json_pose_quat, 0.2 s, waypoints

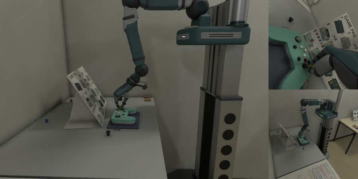R 470 -6 842, 8 -24 -97, 95 30 1, 1, tips 15 36 124, 16 58 125, 7 45 63. Base. Camera 450 1022 1178, -6 -97 -23, -100 6 -1
{"arm": {"position": [0.470, -0.006, 0.842], "rotation": [0.105, 0.588, 0.799, -0.071], "gripper": 0.001, "thumb": [0.015, 0.036, 0.124], "index": [0.016, 0.058, 0.125], "middle": [0.007, 0.045, 0.063]}, "base": [0.000, 0.000, 0.000]}

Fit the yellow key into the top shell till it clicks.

{"arm": {"position": [0.469, -0.003, 0.840], "rotation": [0.105, 0.587, 0.799, -0.070], "thumb": [0.016, 0.046, 0.121], "index": [0.018, 0.049, 0.122], "middle": [0.007, 0.045, 0.064]}}
